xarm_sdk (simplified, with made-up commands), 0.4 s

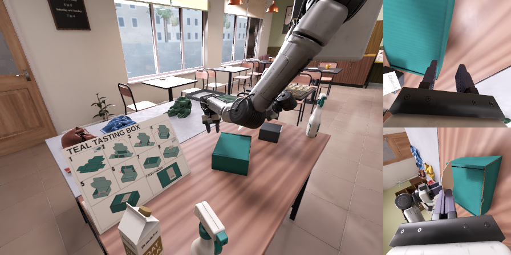R 207 -86 227, 81 2 -59, -59 0 -81, 0. L 415 17 156, -17 -1 -98, 98 7 -17, 41. Base. Camera 165 884 613, 36 -82 -44, -92 -39 -3
right.set_servo_cartesian([206.7, -85.9, 226.9, -126.2, 1.0, -89.1])
right.set_gripper_position(4)
left.set_servo_cartesian([415.3, 17.2, 156.1, -169.9, 0.1, 94.3])
left.set_gripper_position(369)
base.move(0.0, 0.0, 0.0)

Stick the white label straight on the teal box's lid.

right.set_servo_cartesian([262.5, -6.7, 212.8, -119.2, 0.1, -86.3])
right.set_gripper_position(2)
left.set_servo_cartesian([415.3, 17.0, 156.3, -169.9, 0.1, 94.3])
